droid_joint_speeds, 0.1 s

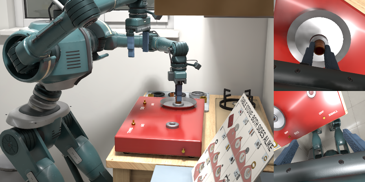R joints 122 11 -87 94 -58 96 -94, 352 26 349, 0 0 -100, 0 -100 0, 110. L joints 71 66 -73 114 -97 92 -104, 409 299 110, 0 0 -100, 49 -87 0, 24. Torso joints 325. Base. Camera 986 -1323 602, -42 87 -26, 90 43 -1

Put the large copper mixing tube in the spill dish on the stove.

[0.00, 0.00, 0.00, 0.01, 0.00, 0.00, 0.00, 0.00, 0.00, 0.01, 0.00, 0.03, -0.04, -0.01, 0.02, 0.70, 0.002, 0.000, 0.000, 0.00]
